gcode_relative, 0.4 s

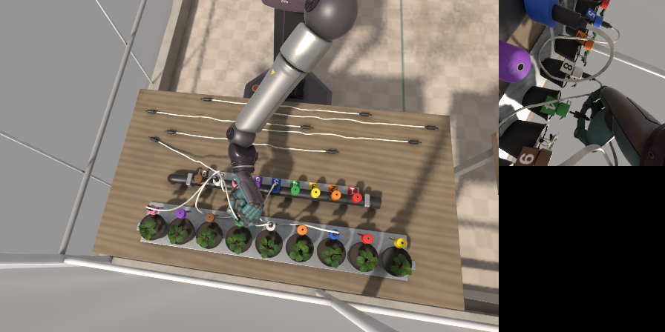R 782 -85 138, 84 -43 -33, 47 88 7, 1, tips 18 36 106, 19 56 108, 6 46 63, -11 43 55, -22 42 51. Base. Camera 865 16 909, -30 -11 -95, -15 99 -7

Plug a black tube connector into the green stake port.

G91 G1 X-0.3 Y0.3 Z-6.9 A0.0 B0.0 C0.0 S0.0
